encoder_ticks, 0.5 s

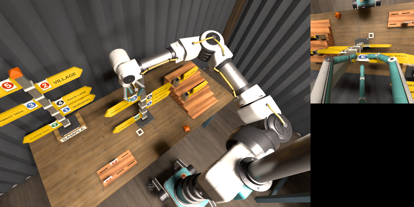R joints 108 11 -100 92 101 -91 20, 582 41 359, 4 -15 -99, 52 85 -11, 38, tips 0 -26 200, 22 13 200, -22 13 200. Torso joints 355. Base. Camera 102 274 1104, 41 -34 -84, -60 -80 3
3273,2170,909,3093,3198,1015,2279,38,0,-26,200,22,13,200,-22,13,200,355,0,0,2048

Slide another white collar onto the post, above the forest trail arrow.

3270,2094,937,2912,3223,999,2129,59,0,-35,200,30,17,200,-31,17,200,353,0,0,2048
